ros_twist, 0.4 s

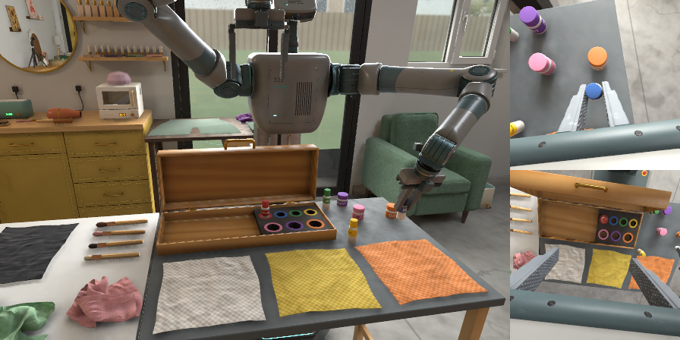R 405 -178 511, 0 0 -100, 0 100 0, 128. L 445 315 84, -42 -1 -91, -2 100 0, 26. Base. Camera 1376 -341 600, -92 15 -36, 16 99 1

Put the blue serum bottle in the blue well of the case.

right_twist: {linear: {x: 0.000, y: 0.000, z: 0.000}, angular: {x: 0.00, y: 0.00, z: 0.00}}
right_gripper: {position: 0.128}
left_twist: {linear: {x: -0.001, y: -0.001, z: 0.025}, angular: {x: 0.00, y: 0.00, z: 0.00}}
left_gripper: {position: 0.019}
cmd_vel: {linear: {x: 0.000, y: 0.000}, angular: {z: 0.000}}
